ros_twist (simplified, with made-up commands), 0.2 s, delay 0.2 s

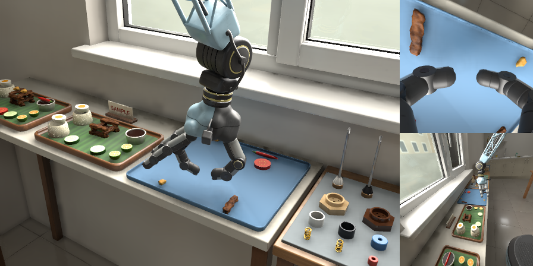R 618 -366 847, -6 10 -99, -23 97 11, 25, tips 0 -26 158, 30 125 157, 0 23 161, -30 124 157. Camera -68 -688 1336, 80 39 -45, 45 -89 2

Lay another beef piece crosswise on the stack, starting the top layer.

twist: {linear: {x: -0.042, y: -0.116, z: -0.026}, angular: {x: 0.01, y: -0.05, z: -0.54}}
gripper: {position: 0.025}
thumb: {thumb_x: 0.000, thumb_y: 0.000, thumb_z: 0.000}
index: {index_x: 0.000, index_y: 0.000, index_z: 0.000}
middle: {middle_x: 0.000, middle_y: 0.000, middle_z: 0.000}
ring: {ring_x: 0.000, ring_y: 0.000, ring_z: 0.000}
